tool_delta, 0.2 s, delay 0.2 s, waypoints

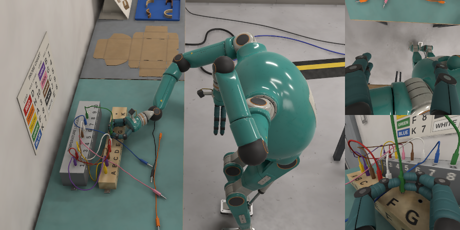R -273 1372 1335, -82 0 -57, -57 -1 82, 5, tips 0 -12 130, 12 10 131, -12 10 130. L 174 1099 1155, 0 100 0, 4 0 100, 126, tips 0 75 145, 12 -74 147, -12 -74 147. Base. Camera 1449, 0 69 73, 100 0 0

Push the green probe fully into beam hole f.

R482500500500500502495t500521484i500482488m500483489 L501500500500500500500 B500500500
